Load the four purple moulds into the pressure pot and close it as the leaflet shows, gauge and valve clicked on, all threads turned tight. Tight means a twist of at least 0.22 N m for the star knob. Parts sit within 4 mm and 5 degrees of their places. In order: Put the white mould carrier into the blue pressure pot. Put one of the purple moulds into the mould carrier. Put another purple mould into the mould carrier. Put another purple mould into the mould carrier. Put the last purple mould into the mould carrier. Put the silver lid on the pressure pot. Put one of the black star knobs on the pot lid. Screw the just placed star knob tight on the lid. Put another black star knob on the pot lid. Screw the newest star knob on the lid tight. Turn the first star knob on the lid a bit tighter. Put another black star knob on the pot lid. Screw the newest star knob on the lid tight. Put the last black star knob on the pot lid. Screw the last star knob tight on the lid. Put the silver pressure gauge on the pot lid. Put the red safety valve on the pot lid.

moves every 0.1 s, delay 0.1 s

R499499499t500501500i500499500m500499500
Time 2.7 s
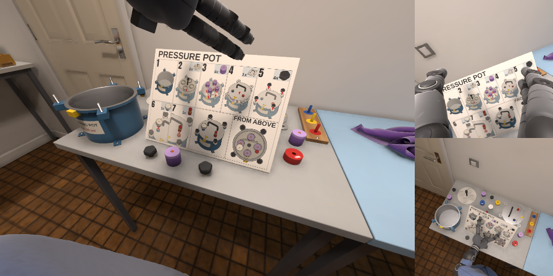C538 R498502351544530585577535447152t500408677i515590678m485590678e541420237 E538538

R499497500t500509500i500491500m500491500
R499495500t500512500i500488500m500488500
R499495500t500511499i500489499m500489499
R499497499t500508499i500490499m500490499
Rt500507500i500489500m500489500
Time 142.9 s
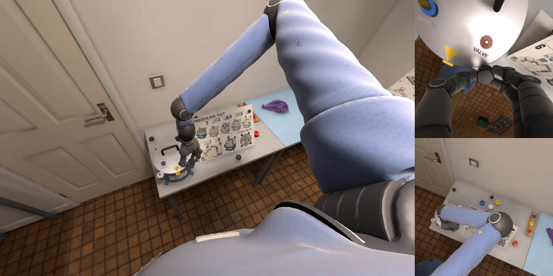C550 R477686365500600500564500577025t500476675i515523677m485524677e556533397 E481550

R500499499500509500500t500523491i500482494m500481494e511516501
R499498499500526500500
R499498500500542500500t500518493i500487496m500485495
R499498499500549500500t500521492i500484495m500482494
R499498499500550500500t500525489i500481493m500479492e508512500
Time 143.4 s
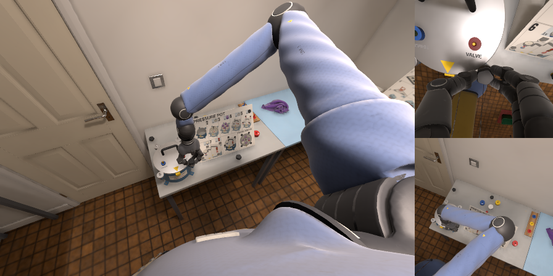C550 R476686366500600500591500542023t500477675i515522677m485523677e560538397 E481550

R500499499500550500500t500526488i500480492m500478491
R500499499500550500500i500481493m500479492
R500498499500550500500t500525489e508513500
R500498499500550500500
R500499499500550500500e508510500
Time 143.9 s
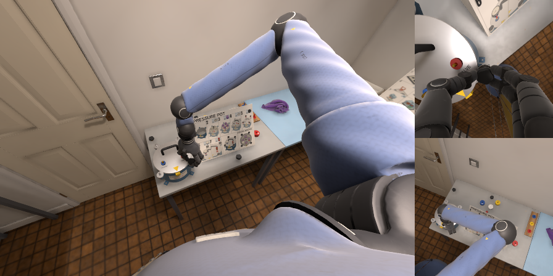C550 R477686366500600500584500446023t500477675i515522677m485523677e565546397 E481550

R500498499500550500500
R500498499500550500500
R500498498500550500500e508513500
R500498498500550500500
R499499498500550500500e507510500
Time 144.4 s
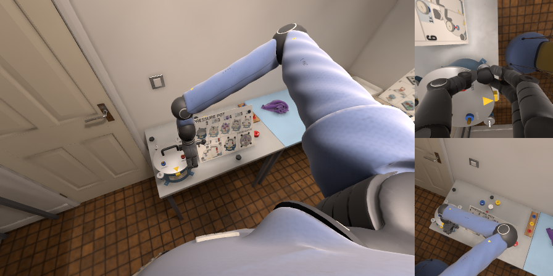C550 R477687366500600500508500400023t500477675i515522677m485522677e568553397 E481550

R499499498500550500500
R499498498500549500500
R499498498500546500500e504502500
R499498498500540500500e501497500
R499498498500534500500
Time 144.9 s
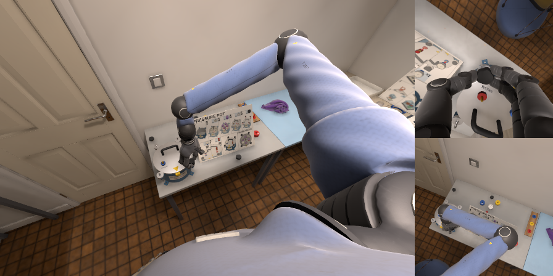C550 R477686366500600500430500428023t500477675i515522677m485522677e569554397 E481550

R499498499500529500500e507504500
R499498499500521500500
R498498499500510500500
Rt500522490i500484494m500482493
Rt500523490i500483494
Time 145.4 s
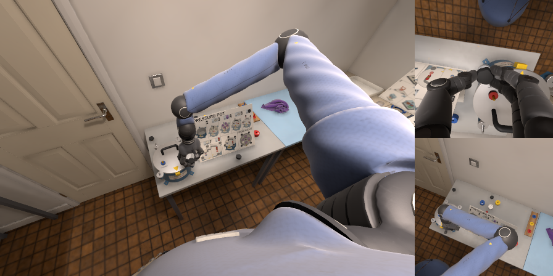C550 R477685366501600500412500453023t500477675i515522677m485522677e570555397 E481550

Rt500524490i500482494m500480493
Rt500525489i500482493
R499499499500500500500
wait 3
Rt500516494i500488496m500487496
Rt500504499i500497499m500497499
R498498499t500499500i500501500m500501500
Rt500498500i500502500m500502500
Rt500497500i500503500m500503500
Rt500495500i500506500m500506500
Rt500492500i500509500m500507500
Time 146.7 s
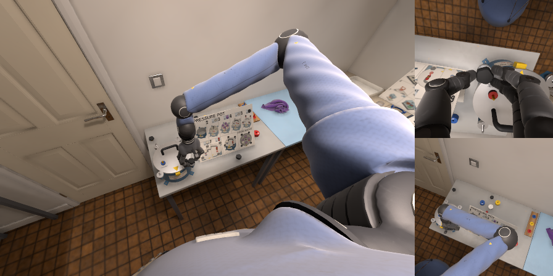C550 R477685366501600500412500453030t500473676i515525677m485525678e570555397 E481550

Rt500494500i500507500m500506500
hold
hold
Rt500500501i500500501
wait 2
R499498499
R499495499
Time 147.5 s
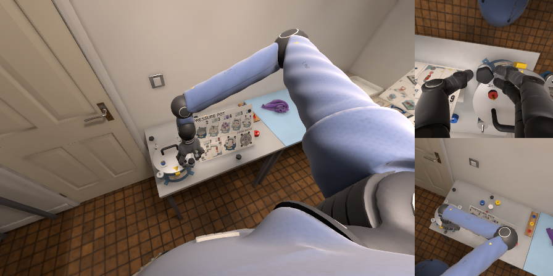C550 R477685366500600500412500453044t500466677i515533678m485532678e570555397 E481550

R498489500
R495481504501499501500
R487473512503498502500
R479469521505496503500
R470470529510491506500e496480500
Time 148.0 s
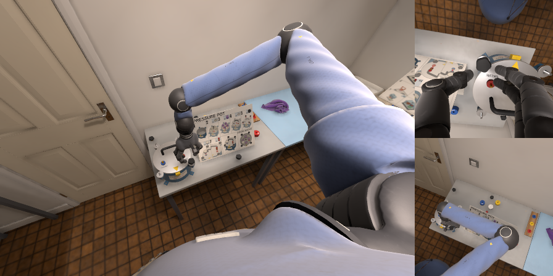C550 R472675372497600504413500450044t500466677i515532678m485532678e569548397 E481550

R466474533516486509500e497481499
R465480535520481510500
R464485536521478509500
R461489538521476507500
R460497538519476505500e499507501
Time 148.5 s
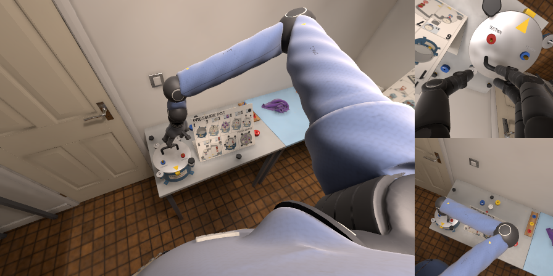C550 R455664390479594528432506427044t500466677i515532678m485532678e568542397 E481550

R459506537514477501500
R458513536511477498500
R459522533509477496500
R460524532507476495500e475514502
R461526531503476493500e467510501
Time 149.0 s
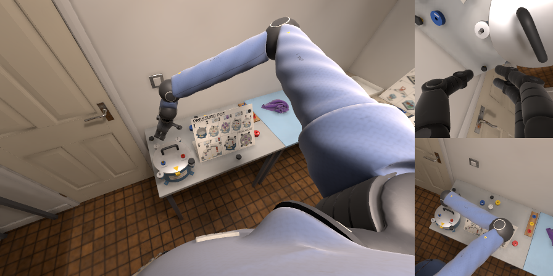C550 R432673411468588534473525407044t500466677i515532678m485532678e557548398 E481550

R460526531499476491500e457509500
R460528531494476488500
R461527530491477487500
R465524526490481489500
R470523522490485490500
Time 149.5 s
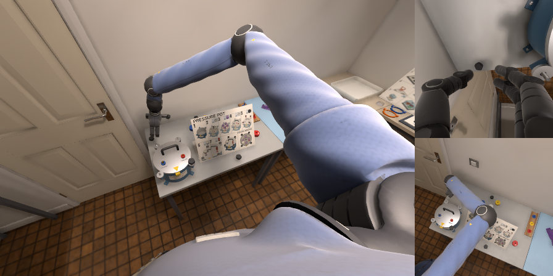C550 R412689426477597510517514403044t500466677i515532678m485532678e527553396 E481550

R473523520492488492500
R473524519494492494500
R477527516495495495500
R482522511498497497500
R490517505
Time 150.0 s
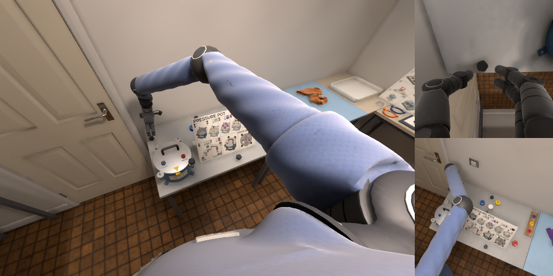C550 R401701435487599494532499405044t500466677i515532678m485532678e500564387 E481550

R497509501
hold
hold
hold
hold
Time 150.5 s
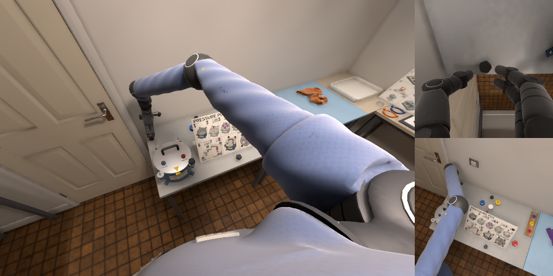C550 R399704436487599496532500405044t500466677i515532678m485532678e494568384 E481550

hold
hold
R501499498
hold
hold
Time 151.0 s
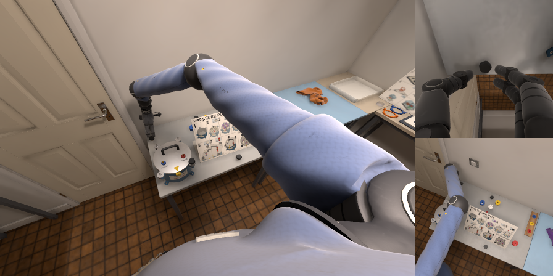C550 R400705436487599496532500405044t500466677i515532678m485532678e494568384 E481550

hold
R498504498500499500500
R497510497500496500500
R496516497500492500500
R496519497501489500500
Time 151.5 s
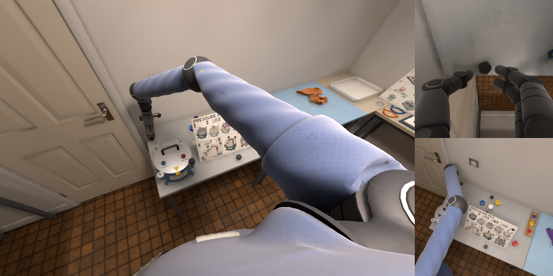C550 R399708436487599495536500407044t500466677i515532678m485532678e493570383 E481550

R496522496501490500500
R497521498501494500500e482529485
R498517498500497500500
R500512498
hold
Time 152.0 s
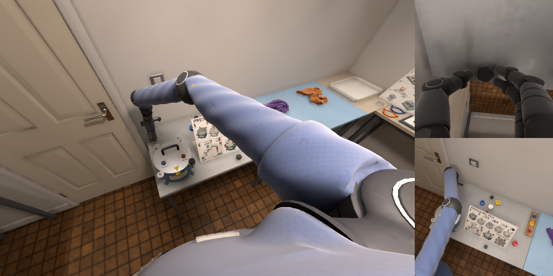C550 R397719435488599493547500412044t500466677i515532678m485532678e485581377 E481550

R500500498
R500498499
hold
Rt500505500i500495500m500496500
Rt500513500i500487500m500489500
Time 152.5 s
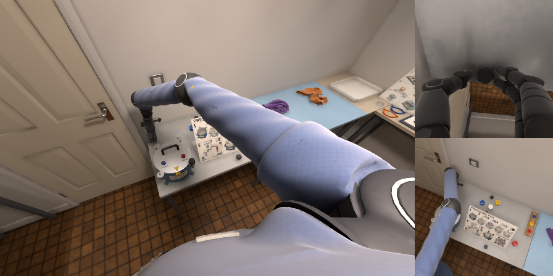C550 R397719435488599493547500412044t500466677i515532678m485532678e485581377 E481550

Rm500489500
Rt500503499i500497499m500498500
Rt500512495i500492496m500491497
Rt500523490i500483493m500483494
Rt500529486i500478491m500477491
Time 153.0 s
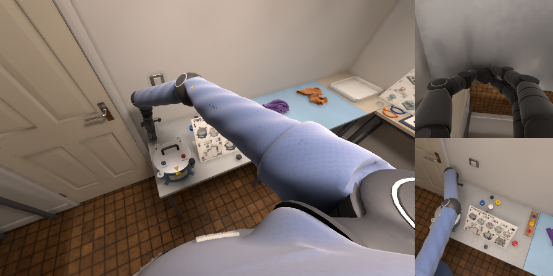C550 R397719435488599493547500412024t500477676i515523677m485524678e485581377 E481550

Ri500478492
Rt500527487i500477491m500476491
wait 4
R501498498
hold
hold
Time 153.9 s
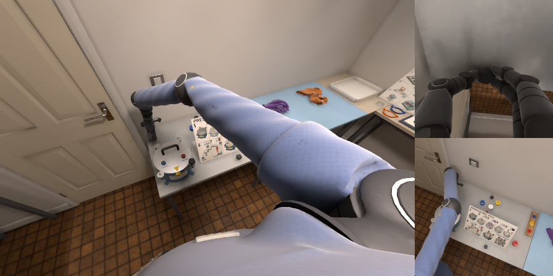C550 R397719435488599493547500412023t500478675i515523677m485524678e485581378 E481550

hold
R501491497
R502481496500499500500
R506468493500495500500
R511461488500489500500
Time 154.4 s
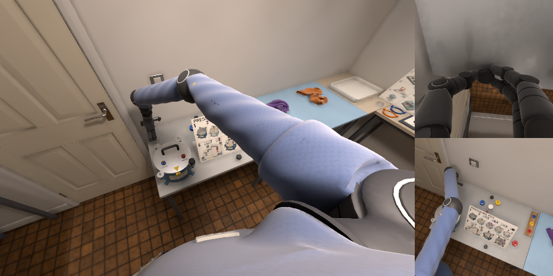C550 R398714434488599493548500412023t500478675i515523677m485524678e490574381 E481550

R513458486500476500500
R515461484500463499500e505466506
R514465484499456499500
R513468484499454499500
R512469484499454499500
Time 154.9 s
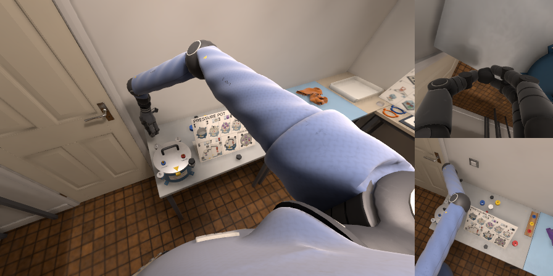C550 R404697428492599490583501445023t500478675i515523677m485524678e496557386 E481550

R513469483499454499500e489465494
R515470482500454499500e497476497
R515471481500454499500e503485500
R515473480499454499500e506493502
R515474477499454499500e505489501
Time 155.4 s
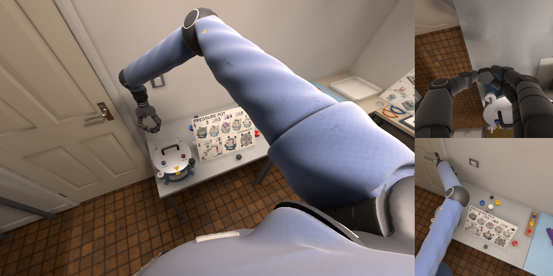C550 R413679419504599488594500533023t500478675i515523677m485524678e498537386 E481550

R515478474500454499500e500477497
R515481471500454498500e497468493
R516486468500455498500t500526489m500475490e495466491
R516492466500458499500
R515503466499467499500
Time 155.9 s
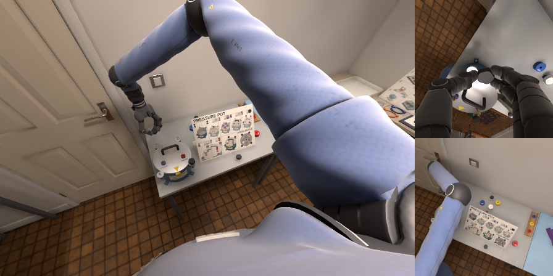C550 R420671407512599494546499589023t500478675i515523677m485524678e500523385 E481550

R512511469499478499500
R505516479499489500500
R500514490
R499509496
hold
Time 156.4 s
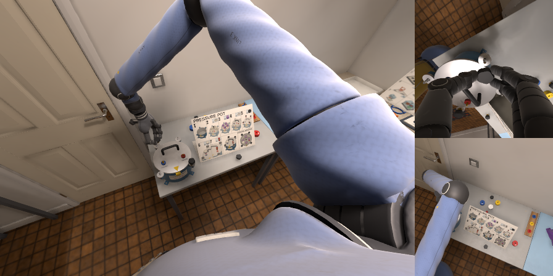C550 R425676395514599498511500599023t500478676i515522677m485524677e499520384 E481550

hold
hold
hold
hold
R498499499
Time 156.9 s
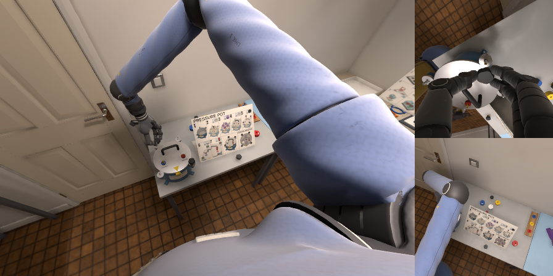C550 R425677395514599498512500599023t500478676i515522677m485524677e499520384 E481550

hold
hold
hold
R496499500
R492500501
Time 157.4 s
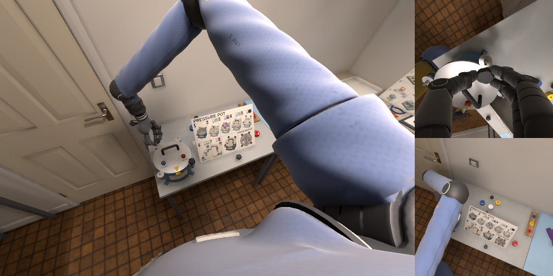C550 R424677395514599498512500599023t500478676i515522677m485524677e498521383 E481550

R491503501
R492504501
R496503500
hold
hold
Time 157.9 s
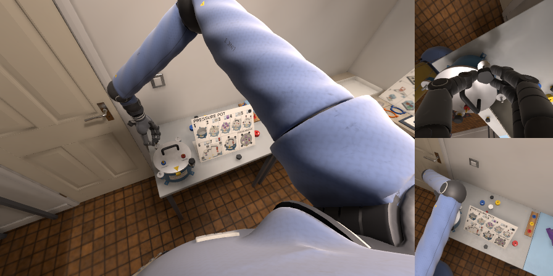C550 R422679396514599498512500599023t500478676i515522677m485524677e496523383 E481550

hold
hold
R499501499
R499504499
R499505498
